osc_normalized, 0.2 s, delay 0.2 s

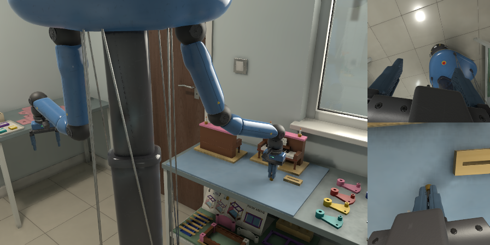R 189 -620 768, 0 0 -100, -62 -79 -1, 7. L 310 440 930, 0 0 -100, 30 -95 0, 94. Base. Camera -1088 -81 1563, 93 -8 -37, -9 -100 -1

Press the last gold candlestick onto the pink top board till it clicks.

[0.002, 0.005, 0.049, 0.000, 0.000, 0.000, 1.00, 0.000, 0.000, 0.000, 0.000, 0.000, 0.000, -1.00, 0.000, 0.000, 0.000]
